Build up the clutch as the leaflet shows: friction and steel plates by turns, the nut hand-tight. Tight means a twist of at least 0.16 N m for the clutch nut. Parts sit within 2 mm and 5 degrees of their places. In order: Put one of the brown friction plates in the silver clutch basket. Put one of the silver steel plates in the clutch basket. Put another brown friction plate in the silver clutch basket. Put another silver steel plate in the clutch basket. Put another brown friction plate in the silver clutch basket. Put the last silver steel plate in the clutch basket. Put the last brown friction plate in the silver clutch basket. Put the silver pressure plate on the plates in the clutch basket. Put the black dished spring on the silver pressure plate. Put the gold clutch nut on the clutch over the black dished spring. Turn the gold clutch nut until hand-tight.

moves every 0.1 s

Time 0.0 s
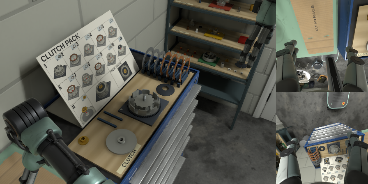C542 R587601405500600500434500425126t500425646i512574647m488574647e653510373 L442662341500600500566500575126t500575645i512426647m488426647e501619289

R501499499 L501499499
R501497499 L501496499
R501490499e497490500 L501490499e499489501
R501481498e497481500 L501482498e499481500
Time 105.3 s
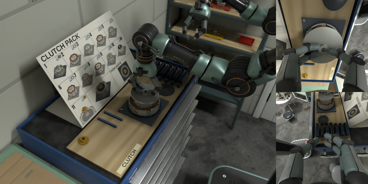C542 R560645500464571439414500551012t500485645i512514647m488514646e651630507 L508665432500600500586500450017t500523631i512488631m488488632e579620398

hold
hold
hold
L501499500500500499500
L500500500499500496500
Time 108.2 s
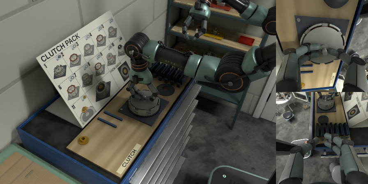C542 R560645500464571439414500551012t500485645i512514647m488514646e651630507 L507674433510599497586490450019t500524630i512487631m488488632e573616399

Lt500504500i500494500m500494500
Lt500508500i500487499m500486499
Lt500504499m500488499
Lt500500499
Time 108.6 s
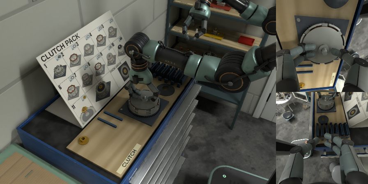C542 R560645500464571439414500551012t500485645i512514647m488514646e651630507 L507674433510599497586490450037t500530630i512476631m488476631e573616399

L501498500m500497500
L502495499
L502487499
L501477499
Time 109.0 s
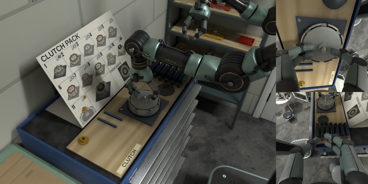C542 R560645500464571439414500551012t500485645i512514647m488514646e651630507 L508671433510599497586490450037t500528629i512474631m488474631e574616399

L501474500
L501478500
L501487499
L501493499
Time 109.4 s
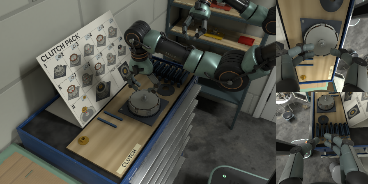C542 R560645500464571439414500551012t500485645i512514647m488514646e651630507 L508663433510599497586490450037t500528629i512474631m488474631e573615399

hold
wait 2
L501499498 B500500499
L501499495500499500500 B500501497
L502499492 B501501493
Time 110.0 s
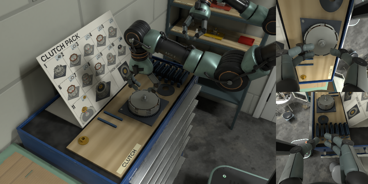C542 R560645500464571440414500552012t500485645i512514647m488514646e652630507 L508663433510599497586490450037t500528629i512474631m488474631e573615399

L502499488500498500500 B501502489
L502499485500497500500 B502502485
L502500482500496500500 B502503482
L503500480500496500500 B503503480
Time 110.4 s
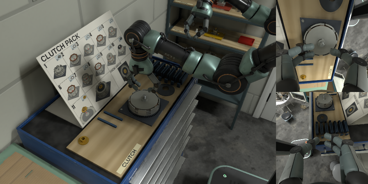C542 R563645503461571441416500555012t500485645i512514647m488514646e654630507 L508663433510599497586490450037t500528629i512474631m488474631e572618398

L503499479500496500500 B502503478
L503499479500496500500 B503503478
L503499478500495500500 B503504477
L504499479500495500500 B503504478
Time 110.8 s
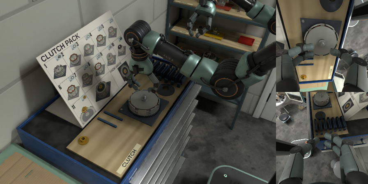C542 R567645509457571444420500560012t500485645i512514647m488514646e658630506 L508663433510599497586490450037t500528629i512474631m488474631e570621396

L502499480500496500500 B502503480
L502499482500497500500 B502502482
L502499485500497500500 B501502485
L503499489 B501502488
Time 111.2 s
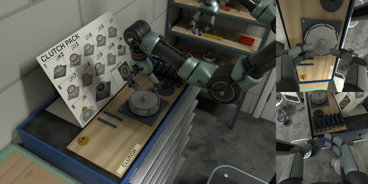C542 R570645513455571446424500564012t500485645i512514647m488514646e662630505 L507663433510599497586490450037t500528629i512474631m488474631e568623394

L502499492500499500500 B501501491
L501499495500499500500
hold
L501499500
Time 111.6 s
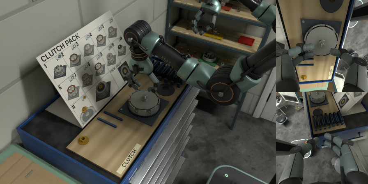C542 R571645514454571447425500566012t500485645i512514647m488514646e663630505 L508663433510599497586490449037t500528629i512474631m488474631e567623393

hold
hold
hold
B500501495
B499505482
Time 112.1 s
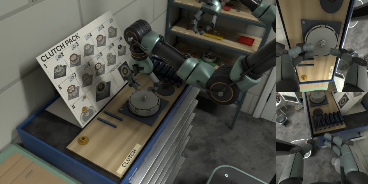C542 R572645514453571447425500566012t500485645i512514647m488514646e663630505 L508663434510599497585490449037t500528629i512474631m488474631e567623394

B498511465
B497515449
B497519437
B497520432
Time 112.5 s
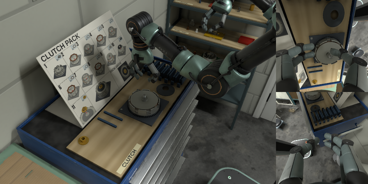C542 R585645520446571455436500577012t500485645i512514647m488514646e672630498 L509663451509599496576490436037t500528629i512474631m488474631e563623400

B497520432
B497518436
B497515447
B498511461
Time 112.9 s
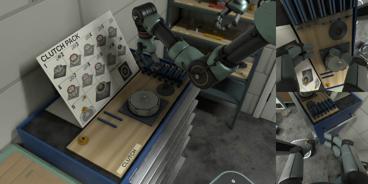C542 R600645524439571465450500587012t500485645i512514647m488514646e683629486 L514663468508599494564490424037t500528629i512474631m488474631e558623410

B499506479
hold
hold
L501499499500499500500t500498500i500501500m500501500 B500500500
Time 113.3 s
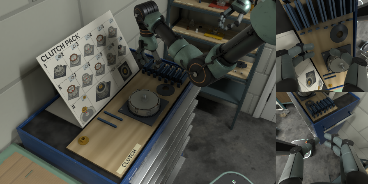C542 R602645524438571466452500588012t500485645i512514647m488514646e685630484 L515663471508599494563490423037t500528629i512474631m488474631e557623412

L503499497501494501500t500494500i500509500m500505500
L506499493502488502500i500510500
L510499488502477504500i500505500m500505500
L514499484502467504500t500498500i500504500m500505500
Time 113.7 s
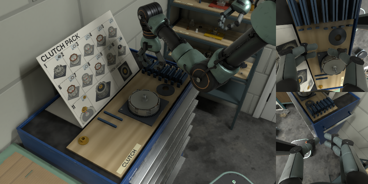C542 R602645524438571466452500588012t500485645i512514647m488514646e685630484 L517663468505600498580494440024t500522630i512482631m488479631e559626408

L517499481502462504500t500498500m500505500
L518501480502459503500t500497500m500504500
L518508481500460502500t500496500
L515517484498463501500t500500499i500501499m500501499
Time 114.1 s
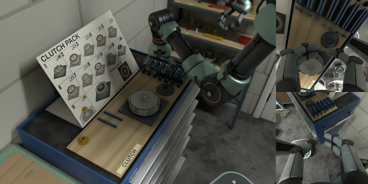C542 R603645524438571466452500588012t500485645i512514647m488514646e685629484 L524665460502600501600499492018t500519630i512484631m488484631e566631398

L511526488498472501500t500498498i500503498m500503498
L508532492499481501500t500500499i500501500m500501500
L504527496500491501500t500497499i500502499m500502499
L502517498t500495499i500503499m500503499
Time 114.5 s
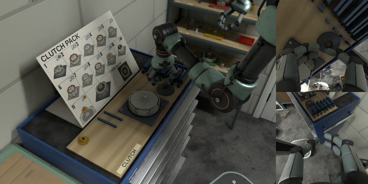C542 R603645524438571466452500588012t500485645i512514647m488514646e685629484 L527677458500600500599500516015t500517628i512486629m488485630e572633394

L501508498t500499501i500498501m500499501
hold
hold
L500502500
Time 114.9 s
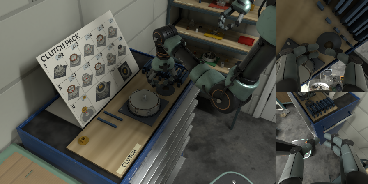C542 R603645524438571466452500588012t500485645i512514647m488514646e685629484 L527678457500600500599500516015t500517629i512484631m488485631e573633393

L500506500
L500511500
L501514499
L501512499
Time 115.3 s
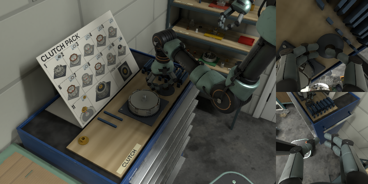C542 R603645524438571466452500588012t500485645i512514647m488514646e685629484 L527683458500600500599500515016t500517629i512484631m488484631e573633393

L500508499
L499503499
L498501498
hold
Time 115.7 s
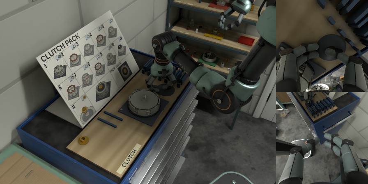C542 R603645524438571466452500588012t500485645i512514647m488514646e685629484 L526685457500600500599500515016t500517629i512484631m488484631e573634393

hold
L500499499
Li500505500m500505500
hold
Li500505500m500505500
Li500505500m500505500
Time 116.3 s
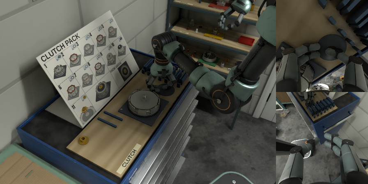C542 R603645524438571466452500588012t500485645i512514647m488514646e685629484 L526685457500600500599500515012t500517629i512488631m488488631e573633393

Li500505500m500505500
L500500499500499500500i500505500m500505500
L501500499i500505500m500505500
Lt500497499i500500499m500500499
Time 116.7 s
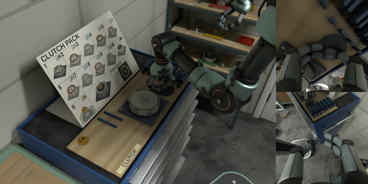C542 R603645524438571466452500588012t500485645i512514647m488514646e685629484 L526684457500600500599500516007t500517630i512494631m488494631e573633393

Lt500495498i500500499m500500499
hold
Lt500495499i500502500m500502500
L499499499
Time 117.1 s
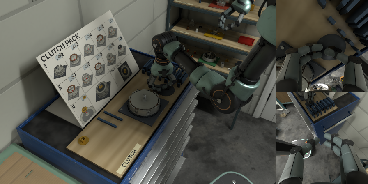C542 R603645524438571466452500588012t500485645i512514647m488514646e685629484 L526685458500600500599500516003t500514629i512494630m488494630e573633393

L499497499m500502500
L499492499t500497499i500502500m500502500
L500484499t500497499m500502500
L501473499i500502500
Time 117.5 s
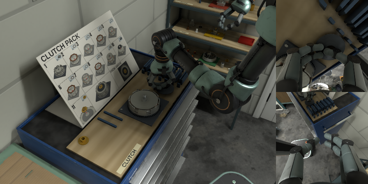C542 R602645524438571466452500588012t500485645i512514647m488514646e685629484 L526680457500600500599500516000t500512629i512496630m488496629e572633393

L501461499t500496499i500502500m500502500
L497455495501496500500t500496498
L490458488502489501500i500502500m500502500
L478470477501479501500t500496498
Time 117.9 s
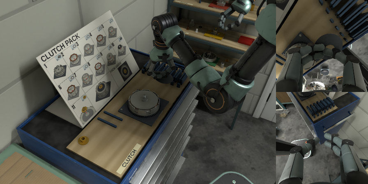C542 R603645524438571466452500588012t500485645i512514647m488514646e685629484 L523664455498600502596501526000t500511630i512498629m488498629e567632392

L467483466499469499500
L458492457498462498500i500501500m500501500
L455497452499459498500
L454499452500458499500
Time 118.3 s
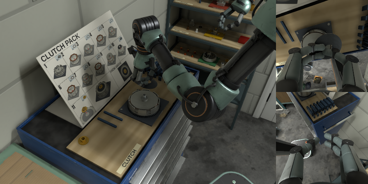C542 R602645524438571466452500588012t500485645i512514647m488514646e685629484 L506661437500600500570500572000t500510630i512499629m488499629e548624374

L455499453501458500500
L455499454500464500500
L455499455500474500500
L456505459500484501500
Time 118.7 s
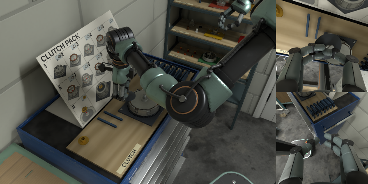C542 R602645524438571466452500588012t500485645i512514647m488514646e685629484 L486661419500600500531500595000t500510630i512499629m488499629e533607355

L460515464500493501500
L470525473
L481532483
L492531491
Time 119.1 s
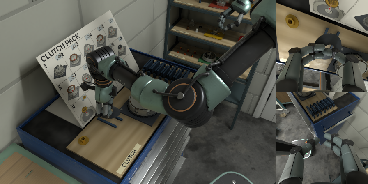C542 R602645524438571466452500588012t500485645i512514647m488514646e685629484 L474673409501600500527500596000t500510630i512499629m488499629e531604354

L499522497
L502512500
hold
hold
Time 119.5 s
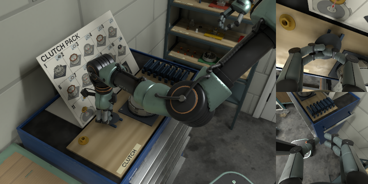C542 R602645524438571466452500588012t500485645i512514647m488514646e685629484 L474678409500600500528500596000t500510630i512499629m488499629e533607356

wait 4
L502498500
hold
hold
hold
L501500500
L501502500
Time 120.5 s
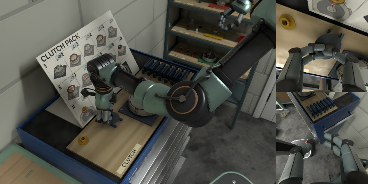C542 R602645524438571466452500588012t500485645i512514647m488514646e685629484 L474678409500600500528500596000t500510630i512499629m488499629e533607356

L502506500
L502509499
L501509499
L501506500i500501500m500501500
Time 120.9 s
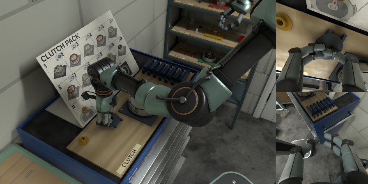C542 R602645524438571466452500588012t500485645i512514647m488514646e685629484 L474682409500600500528500596000t500510630i512499629m488499629e534609358

hold
L502500500i500499501m500499501
Lt500500499i500496501m500496501
Lt500504500i500490502m500490502
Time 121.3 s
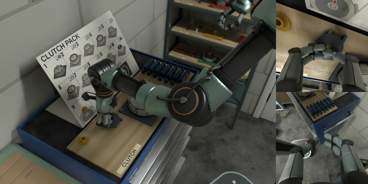C542 R602645524438571466452500588012t500485645i512514647m488514646e685629484 L474682409500600500528500596000t500510629i512498628m488498628e535610358

Lt500507500i500487502m500487502
Li500488502m500487502
Li500489502m500489502
Li500493501m500493501
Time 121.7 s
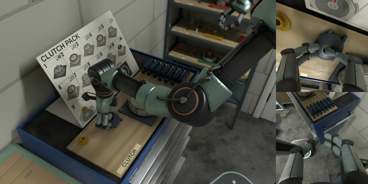C542 R602645524438571466452500588012t500485645i512514647m488514646e685629484 L474683409500600500528500596015t500516629i512484630m488484630e535610358

Li500495501m500498500
L501498499i500499500m500501500
L501493500i500502500m500502500
L501487500i500503500m500502500
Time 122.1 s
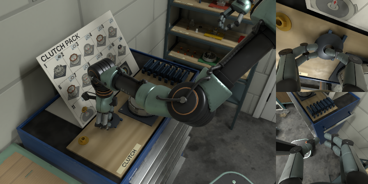C542 R602645524438571466452500588012t500485645i512514647m488514646e685629484 L474681409500600500528500596016t500516629i512483631m488484631e535609358

L502480502
L503476504499500500500
L504482509
L505491513499500500500
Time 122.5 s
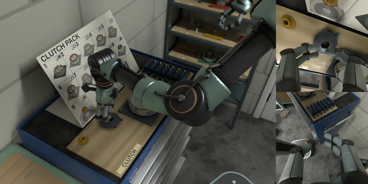C542 R602645524438571466452500588012t500485645i512514647m488514646e685629484 L475674411500600499528501596015t500516629i512485631m488485630e533607357

L504498510
hold
hold
hold
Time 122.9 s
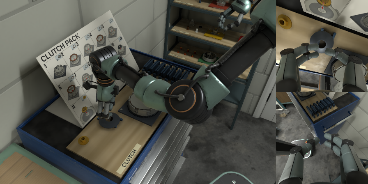C542 R602645524438571466452500588012t500485645i512514647m488514646e685629484 L476674413500600498528502596015t500516629i512485631m488485630e533609359

hold
hold
Lt500502502i500498502m500498502
Lt500514512i500486511m500486511
Lt500534519i500465518m500464518
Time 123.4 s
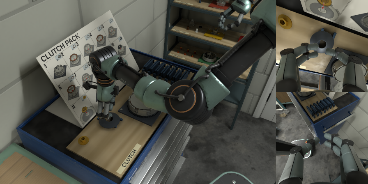C542 R602645524438571466452500588012t500485645i512514647m488514646e685629484 L475674413500600498528502596022t500520633i512481635m488481634e533609359

Lt500549514i500452514m500452514
Lt500541504i500457504m500457504
Lt500526497i500475498m500475498
Lt500512497i500488497m500488497
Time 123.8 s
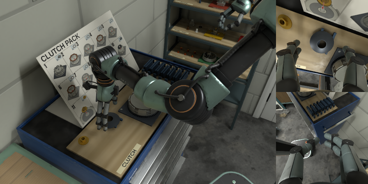C542 R602645524438571466452500588012t500485645i512514647m488514646e685629484 L476674413500600498528502596123t500570647i512431648m488431648e533609359

Lm500495499
Lm500498500
Lt500494500i500505500m500506500
L501500499t500487500i500512500m500512500
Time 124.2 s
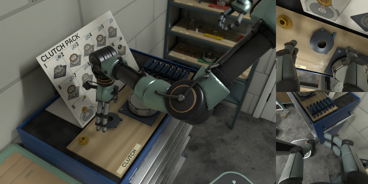C542 R602645524438571466452500588012t500485645i512514647m488514646e685629484 L476674413500600498528502596126t500573646i512428647m488428647e533609359

L501502499t500488500i500512500m500511500
Lt500491500i500511500m500511500
Lt500494500i500511500m500511500
Lt500495500i500504500m500504500
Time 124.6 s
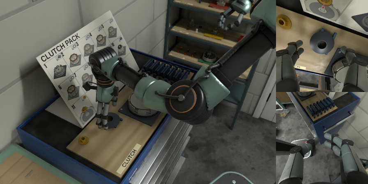C542 R602645524438571466452500588012t500485645i512514647m488514646e685629484 L475675413500600498528502596100t500560646i512443647m488443647e533609359

Lt500495500i500504500m500504500
Lt500502500i500501500m500501500
Lt500501500i500505500m500505500
L502502500t500497500i500502500m500502500
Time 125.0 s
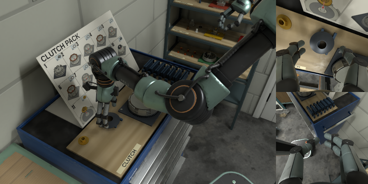C542 R602645524438571466452500588012t500485645i512514647m488514646e685629484 L475675413500600498528502596095t500558646i512447647m488446647e533609359

L502506500t500499500i500501500m500500499
L502511500t500495500i500503500m500502500
L501514500t500500499i500500499m500500499
L501513500t500496500i500503500m500503500
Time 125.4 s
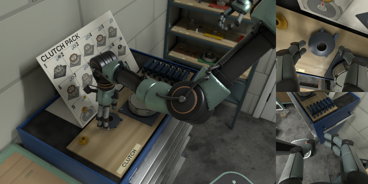C542 R602645524438571466452500588012t500485645i512514647m488514646e685629484 L476679413500600498528502596088t500554646i512450647m488448646e535611361

L502508500t500499500i500498500m500499500
L502503499t500499500m500499500
Li500498500
hold
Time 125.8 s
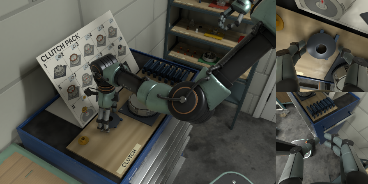C542 R602645524438571466452500588012t500485645i512514647m488514646e685629484 L476682413500600499527501596088t500553646i512448647m488448646e535612362

L501500499t500497500i500503500m500504500
Lt500488500i500512500m500513500
L501500499499500501500t500487500i500512500
Li500510500m500505500
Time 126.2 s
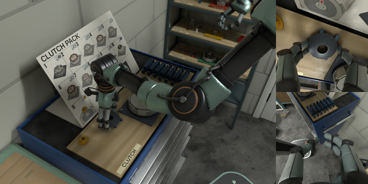C542 R603645524438571466452500588012t500485645i512514647m488514646e685629484 L476682414499600499527502596075t500548646i512456647m488457646e535612362

Lt500502500i500501500
Lt500499500i500502500m500503500
Lt500496500i500504500m500506500
Lt500494500m500505500
Lt500492500i500506500m500506500
